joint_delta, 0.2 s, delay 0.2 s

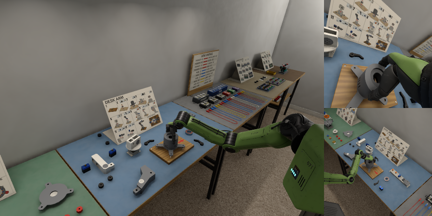R joints 29 35 83 -93 55, 551 -497 106, -1 -2 -100, 38 -92 1, 82, tips 15 -2 124, 24 95 125, 6 95 125, -10 43 55. Torso joints 700. Base. Camera 537 504 826, 7 -88 -46, -99 -11 6

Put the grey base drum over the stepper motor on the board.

R496500498507508485t502537498i498480501m500481498r500500500 B500500500
